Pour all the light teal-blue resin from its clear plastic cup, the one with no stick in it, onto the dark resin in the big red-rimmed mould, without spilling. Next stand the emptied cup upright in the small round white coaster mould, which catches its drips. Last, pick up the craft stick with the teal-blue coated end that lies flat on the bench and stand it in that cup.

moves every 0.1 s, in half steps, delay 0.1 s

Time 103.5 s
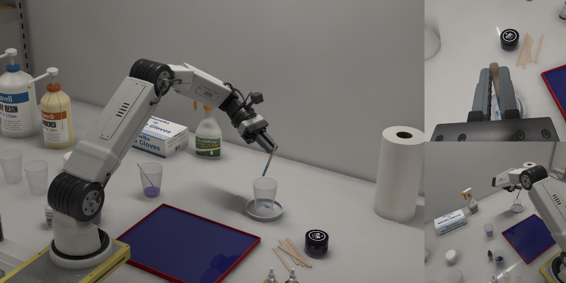C527 R542710654563544436428500430009

R500572500
R500572500
R500568500
R500558500
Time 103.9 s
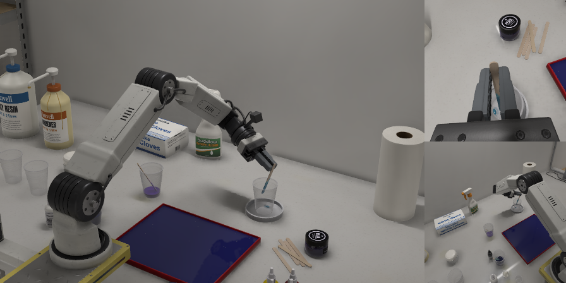C527 R542725654562544435428500430009

R500544500
R500534500
R500522500
hold
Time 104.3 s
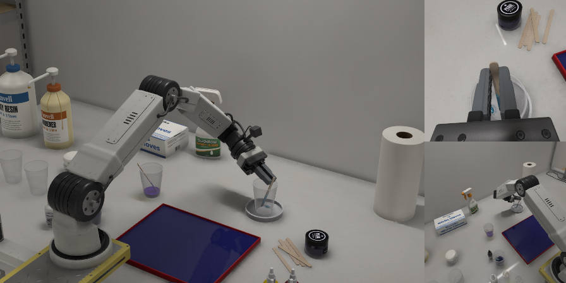C527 R542734654562544435428500430009

R500502500
hold
hold
R500500500500500500522
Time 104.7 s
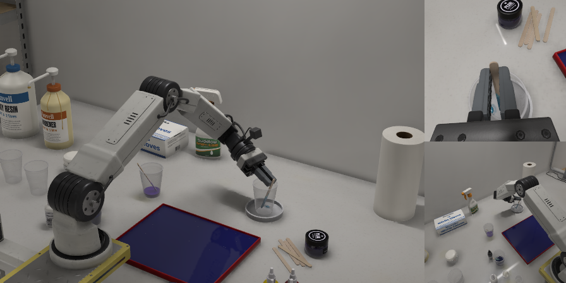C527 R542735654563544436428500430009

hold
hold
hold
R492488508500500500537
